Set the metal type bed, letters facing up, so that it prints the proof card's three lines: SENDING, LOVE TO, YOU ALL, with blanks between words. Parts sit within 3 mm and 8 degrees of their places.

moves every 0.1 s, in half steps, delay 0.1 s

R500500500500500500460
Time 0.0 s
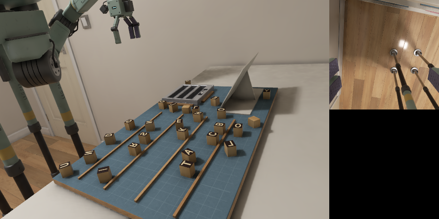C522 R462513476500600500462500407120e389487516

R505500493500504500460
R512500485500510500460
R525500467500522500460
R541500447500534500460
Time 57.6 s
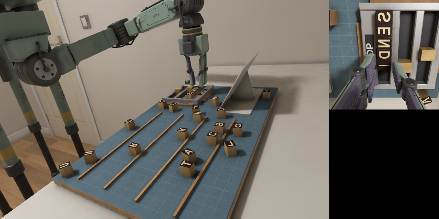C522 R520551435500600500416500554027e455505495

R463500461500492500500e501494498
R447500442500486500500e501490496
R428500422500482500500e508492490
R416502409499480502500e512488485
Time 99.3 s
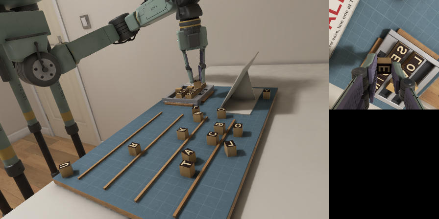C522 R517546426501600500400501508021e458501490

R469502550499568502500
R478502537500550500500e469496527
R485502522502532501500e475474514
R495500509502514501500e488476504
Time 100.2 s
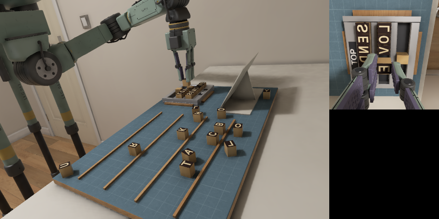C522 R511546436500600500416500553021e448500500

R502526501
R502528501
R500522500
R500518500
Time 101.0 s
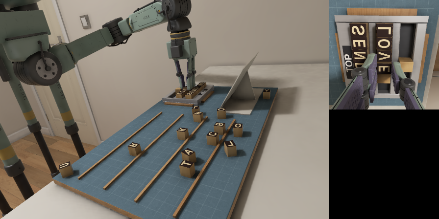C522 R511553436500600500415500553021e448504500

R501500498499500502500
R500500500
hold
R498500499500500500510
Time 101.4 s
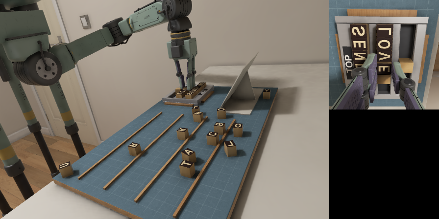C522 R511553436499600499415500553021e449504500

R500500500500500500504
hold
R500500500
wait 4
R500488500
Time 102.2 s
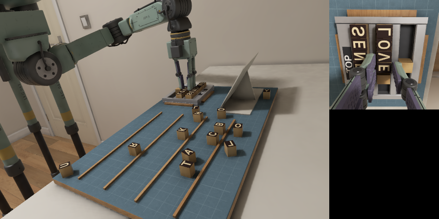C522 R511553436499600499415500553026e449504500

R499478497500500500505e500482496
R498482489
R498494476
R495500449
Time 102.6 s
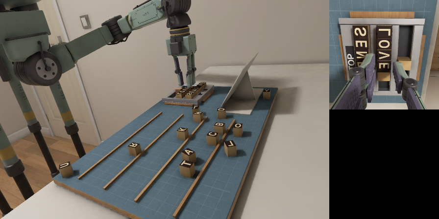C522 R510550435500600500415500553030e449502500

R492502424e537490463
R488502400e546486451
R487502384501502498500e556488435
R486500376e560490424
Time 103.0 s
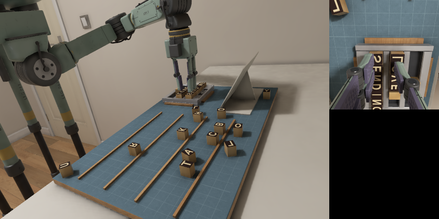C522 R509550420499600500415500553031e456500492

R487500374e558490417
R487502378e553492413
R486502377500502500500e548494409
R486502377e544494403
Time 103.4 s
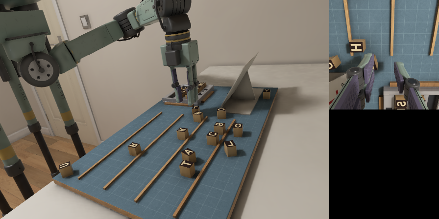C522 R506551394500600500416500554031e468498475

R486500376e539498399
R485500373498502499500e533498393
R486502376e525498392
R486502376e519502390
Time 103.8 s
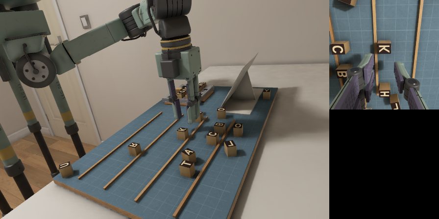C522 R503551368499600501417499555031e477497453

R487502380e512504393
R488502393e504502401
R491502414499502497500e499500416
R495500438
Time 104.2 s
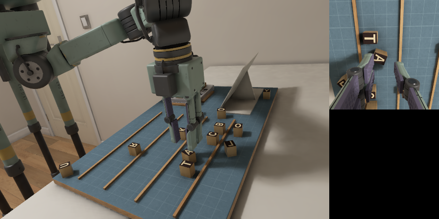C522 R500551343499600501417499556031e480497430

R498500465
R499500485
hold
hold
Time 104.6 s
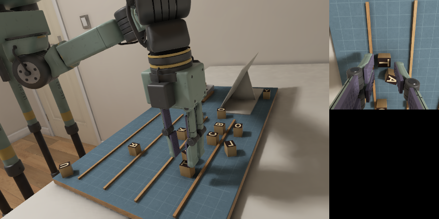C522 R499551333500600501417500556031e479498421

hold
R500512500499500502500
R499522502
R499524502
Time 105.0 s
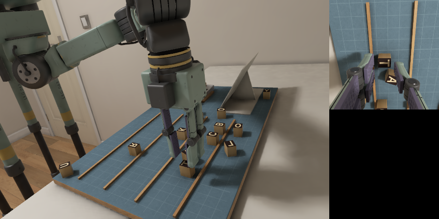C522 R499552333500600500417500556031e479498421

R500518500
R500510500
hold
R502500501498500499500
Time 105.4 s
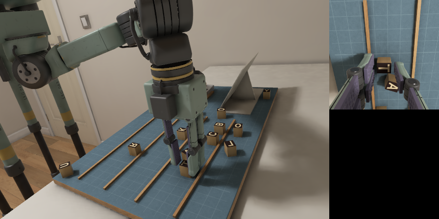C522 R499556334500600500417500556031e480500421

R500500500498500499483
R500500500
hold
hold
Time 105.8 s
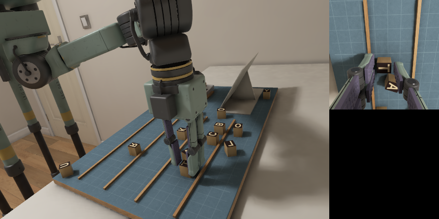C522 R499556334500600499417500556027e480500422

hold
hold
hold
hold
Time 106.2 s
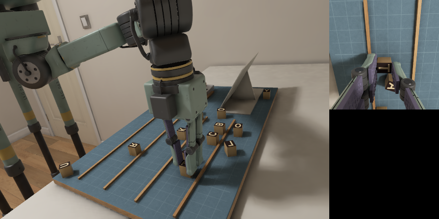C522 R499556334500600499417500556022e480500422

hold
R500500500500500500490
hold
hold
hold
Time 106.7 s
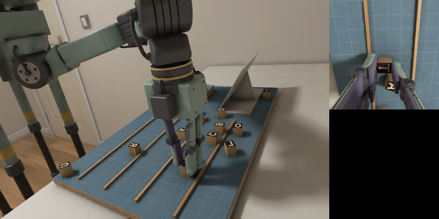C522 R499556334500600499417500556021e480500422

hold
R500484500
R501464503500498500500
R501448513500490500500e493468506
R505446527502478501500e492466521
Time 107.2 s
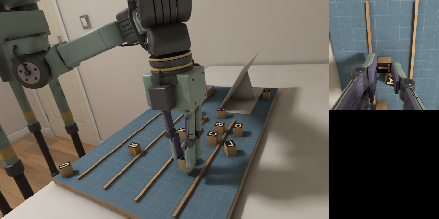C522 R499551334500600499417500555021e480499422

R508464554500456500500e495472547
R513486581500434500500e496476575
R517500611499412502500e492480604
R522500625501398503500e484480613
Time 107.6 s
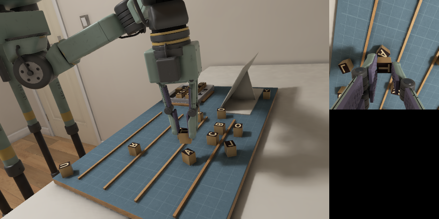C522 R501545347501600499402501521021e478493432

R522502636501390503500e474478616
R521502638502388501500e472498616
R521502638502388501500
R522502636502388501500
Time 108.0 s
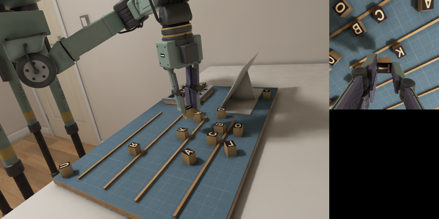C522 R505545372500600500412500453021e473490457

R521500638502386501500
R521500640500386500500e448506596
R521500638500386500500
R523502634502390501500
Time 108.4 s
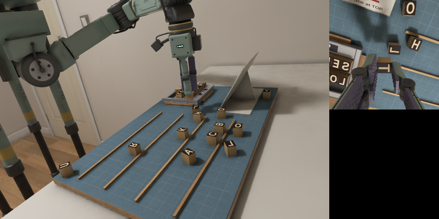C522 R510545404500600500484500401021e463490478

R522502636502388501500
R520502631500394500500e445510563
R518500618501404498500
R517500598503420499500
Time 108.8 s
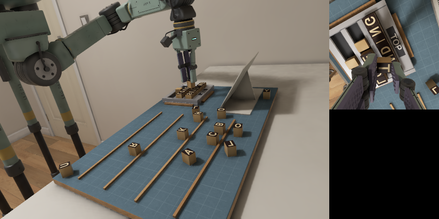C522 R515546433500600500559500419021e451490493

R511502564502446501500
R506502541500466500500
R504500518500484500500
hold
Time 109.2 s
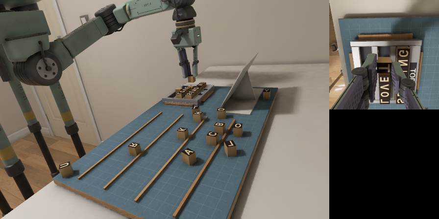C522 R517546445500600500584500446021e445491499

hold
hold
R500516500
R501528498501502498500
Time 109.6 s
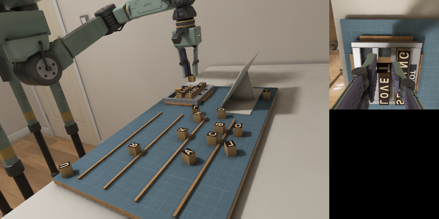C522 R517546445500600500584500446021e445490499

R501532498
R500524500
R498518499e499502502
R497514497
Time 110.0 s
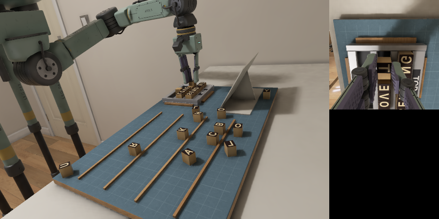C522 R517552445501600501584500446021e445493500

R495508492
R492502488
hold
hold
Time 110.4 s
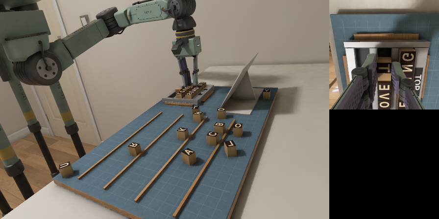C522 R516553443501600501584500446021e445493500

R500500500
hold
R500500500500500500510
R500500500500500500504
hold
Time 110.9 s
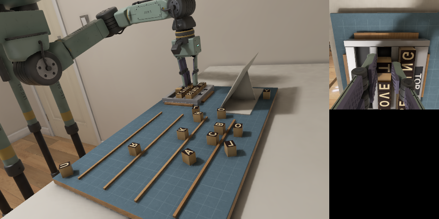C522 R515553443501600501584500446024e445493500

hold
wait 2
R500484500
R501464498500500500505
R502444488500498500500
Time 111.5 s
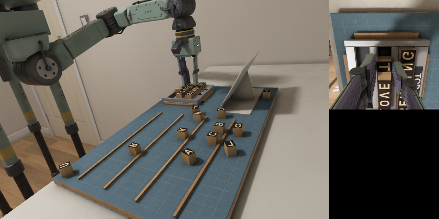C522 R515552443501600501584500446026e445493500

R506436472500496500500e512466474
R511454447500492500500e527468461
R518478423500488500500e541480451
R522496399499484502500e565510441
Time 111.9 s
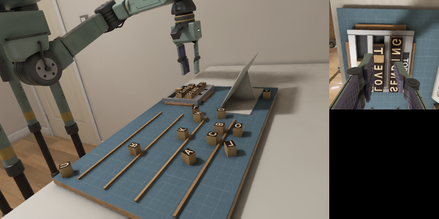C522 R517541437501600501586500448031e447487495

R527500382500482500500e575522430
R527502369500482500500e574512414
R528500372500482500500e563498406
R527500374498482499500e555498403
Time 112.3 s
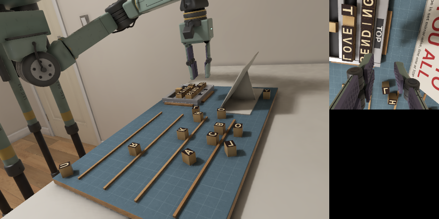C522 R521540417500600501591500458031e462489480

R525502388499482497500e544500410
R519506409499486497500e531504426
R513512435499490497500e522506446
R509532463498494499500e513514475
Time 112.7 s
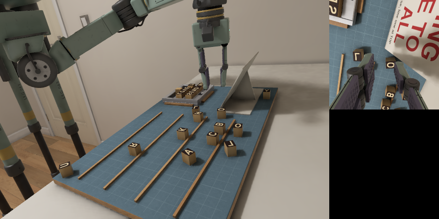C522 R527541390499600501596501471031e472489461

R506550485
R502550494
R501536498
R500518500
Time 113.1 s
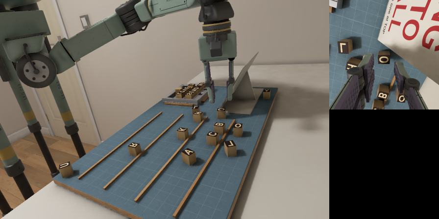C522 R528549385499600500596501473031e474493457

hold
hold
hold
R499510502
R499520504501500498500
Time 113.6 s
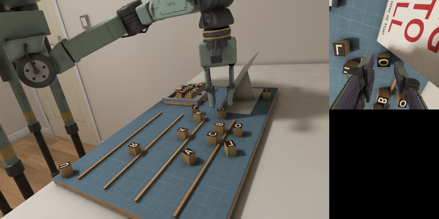C522 R528551385500600500596500473031e475494458

R499524502
R500518500
R500510500
hold
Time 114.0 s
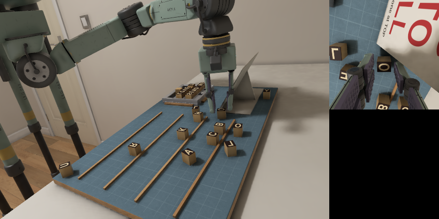C522 R528555385500600500596500473031e475496459

hold
R500500500500498500483
hold
hold
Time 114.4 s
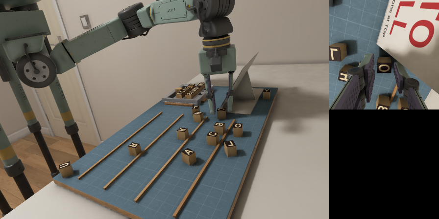C522 R528556385500600500597500474027e475496459

hold
hold
hold
hold
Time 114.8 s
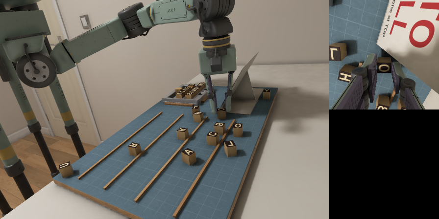C522 R528556385500600500597500474022e475496459

hold
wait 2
R500484500
R500464500
R500448504500502500500e493472495
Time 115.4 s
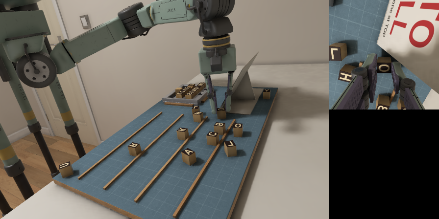C522 R528555385500600500597500474021e475496459

R498448510e489468500
R495464530500504500500
R493488553500508500500
R488500585499512502500
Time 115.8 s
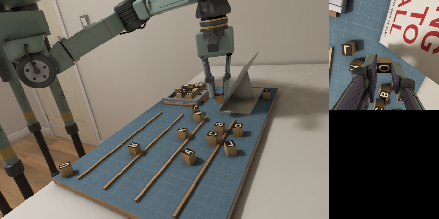C522 R528545388501600500596499472021e473490460

R485502610501514503500
R481502627501518503500e448500594
R479502637502520501500e439500595
R479502637500520500500e434506591
